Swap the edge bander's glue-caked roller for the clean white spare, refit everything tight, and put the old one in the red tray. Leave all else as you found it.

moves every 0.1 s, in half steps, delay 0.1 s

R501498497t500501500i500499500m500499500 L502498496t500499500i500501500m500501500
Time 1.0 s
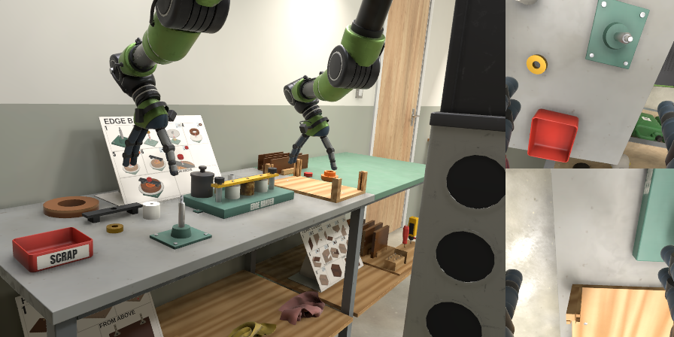C511 R554558574500600500417500555126t500425646i512574647m488574647e563485502 L444549485500600500583500445126t500575645i512426647m488426647e476466426

R492498498504506502500t500509500i500491500m500491500 L498500497503508501500t500491500i500509500m500509500
R474502500510514505500t500512500i500488500m500488500 L493504497508518505500t500488500i500512500m500512500
R442504499521532510500t500511499i500489499m500489499 L487508499514540507500t500489500i500511500m500511500
R407508496531554515500t500510499i500490499m500490499 L479514497520564513500t500489500i500511500m500511500
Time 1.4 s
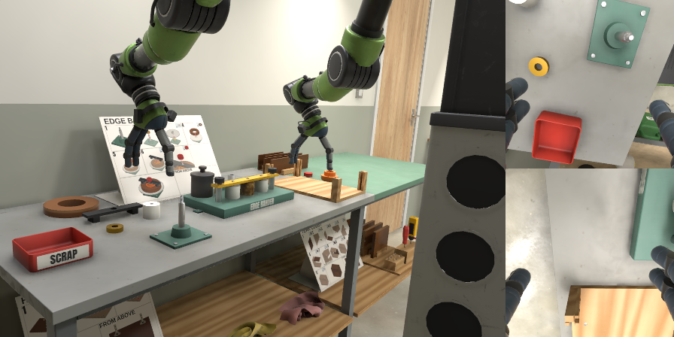C511 R552558575499600503419497559111t500435646i512563647m488563647e563485502 L444549485499600502580502440111t500565646i512436647m488436647e476466426

R379508485537576521500t500511500i500489500m500489500 L476516492521588515500t500489500i500511500m500511500
R362506470535594525500t500512500i500488500m500488500 L476516485518604517500t500489500i500511500m500511500
R360500450525606527500t500512500i500488500m500488500 L479510475510612515500t500489500i500511500m500511500
R365494428511612528500t500512500i500488500m500488500 L484506465501614513500t500489500i500511500m500511500
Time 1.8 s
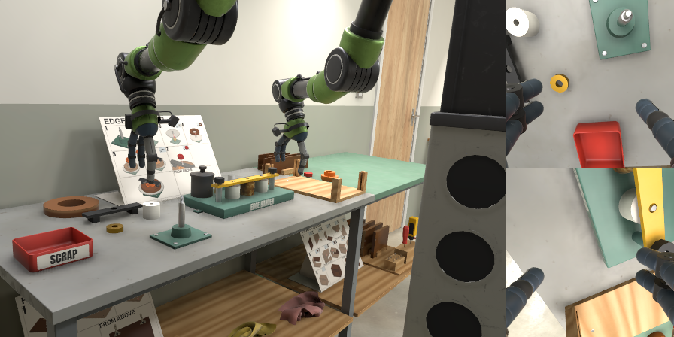C511 R533560574494597524450477583084t500449645i512550647m488550647e561488496 L440552485495599515545515412085t500552646i512449647m488449647e479471422

R375490407497612525500t500512500i500488500m500488500 L487500451492616510500t500489500i500511500m500511500
R388488389484608523500t500512500i500488500m500488500 L489494438481614507500t500489500i500512500m500512500
R401484376473600517500t500504500i500497500m500497500 L488490429475614506500t500489500i500511500m500511500
R411480367464590514500t500516497i500488498m500488498 L486488426474614507500t500490498i500507499m500507499
